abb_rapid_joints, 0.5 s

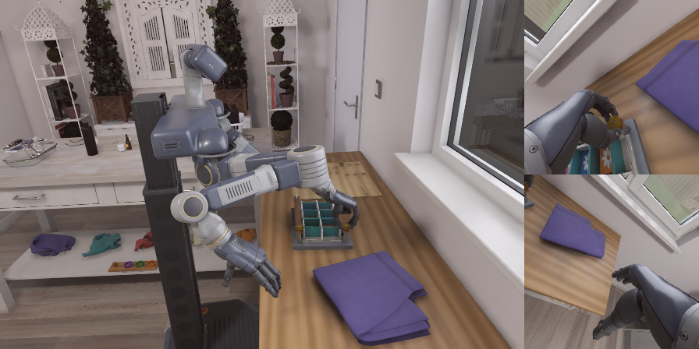R joints 44 102 89 111 -76 -115 -135, 140 -527 202, 0 0 -100, 96 -27 0, 96, tips 15 -12 123, 21 106 124, 4 106 125, -13 107 122, -28 104 102. L joints -25 54 -47 70 1 -94 65, 499 -160 92, 4 1 -100, -100 -2 -4, 18, tips 16 -30 124, 24 -64 125, 5 -62 124, -10 -40 63, -21 -39 57. Torso joints 530. Base. Camera 113 -1178 755, 10 91 -40, 99 -13 -5
T_ROB_R: MoveAbsJ [44.5,101.6,88.9,111.0,-75.9,-114.7,-134.8], vmax, fine, tool0;
T_ROB_R: g_MoveTo 96.0;
T_ROB_R: Set_thumb [15.0,-12.1,123.1];
T_ROB_R: Set_index [21.1,105.7,124.2];
T_ROB_R: Set_middle [4.0,106.3,125.3];
T_ROB_R: Set_ring [-12.5,106.7,121.6];
T_ROB_R: Set_little [-28.1,104.4,102.2];
T_ROB_L: MoveAbsJ [-25.2,54.4,-47.0,69.9,1.5,-94.1,64.8], vmax, fine, tool0;
T_ROB_L: g_MoveTo 17.5;
T_ROB_L: Set_thumb [15.9,-30.5,123.8];
T_ROB_L: Set_index [23.9,-64.5,125.3];
T_ROB_L: Set_middle [5.2,-61.5,123.9];
T_ROB_L: Set_ring [-9.8,-40.3,63.2];
T_ROB_L: Set_little [-20.9,-39.2,56.9];
Set_torso [529.9];
Set_base [0.0,0.0,0.0];

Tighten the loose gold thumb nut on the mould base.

T_ROB_R: MoveAbsJ [44.7,101.4,89.2,110.9,-75.6,-114.6,-135.0], vmax, fine, tool0;
T_ROB_L: MoveAbsJ [-7.7,52.7,-48.4,74.1,40.3,-70.5,-1.7], vmax, fine, tool0;
T_ROB_L: g_MoveTo 2.5;
T_ROB_L: Set_thumb [17.3,-55.2,114.8];
T_ROB_L: Set_index [21.5,-49.6,120.2];
T_ROB_L: Set_middle [5.8,-50.7,119.7];
T_ROB_L: Set_ring [-9.7,-40.2,58.6];
T_ROB_L: Set_little [-20.7,-39.2,53.8];
Set_torso [531.4];
